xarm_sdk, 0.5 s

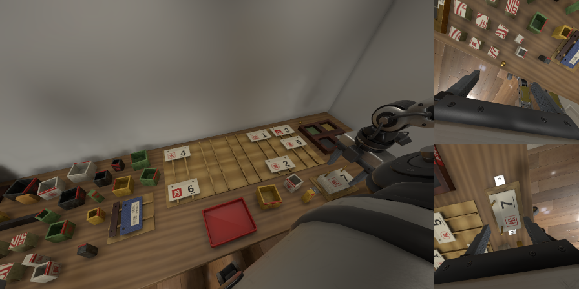R 150 -526 80, 0 0 -100, -98 22 0, 71. L 299 312 154, 0 0 -100, 0 -100 0, 110. Base. Head -31 45. Camera 109 -42 486, 61 -36 -71, -52 -86 0
right.set_servo_cartesian([150.4, -526.4, 80.2, -179.9, -0.1, -102.8])
right.set_gripper_position(551)
left.set_servo_cartesian([299.3, 312.1, 154.0, -180.0, 0.0, 0.1])
left.set_gripper_position(850)
base.move(0.0, 0.0, 0.0)
head.move(-31.1, 45.1)

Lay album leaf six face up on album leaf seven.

right.set_servo_cartesian([208.7, -417.0, 94.9, -180.1, -0.1, -102.8])
left.set_servo_cartesian([299.6, 312.1, 153.8, -180.0, 0.0, 0.0])
